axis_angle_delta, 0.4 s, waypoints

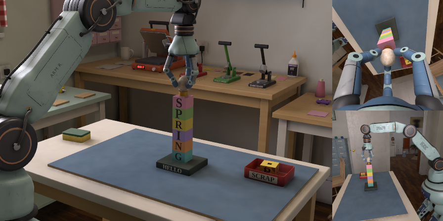R 561 -137 291, -1 0 -100, 62 -78 0, 31, tips 0 -23 146, 21 12 146, -21 12 146. Base. Camera -663 -801 586, 83 49 -27, 51 -86 1

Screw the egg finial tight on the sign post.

position: 0.0 -0.1 0.0; rotation: 0.00 0.00 -1.00 51.3; gripper: 1.7; thumb: 0.0 2.0 -1.0; index: -2.7 -1.3 -1.5; middle: 2.5 -1.5 -1.5
base: 0.0 0.0 0.0
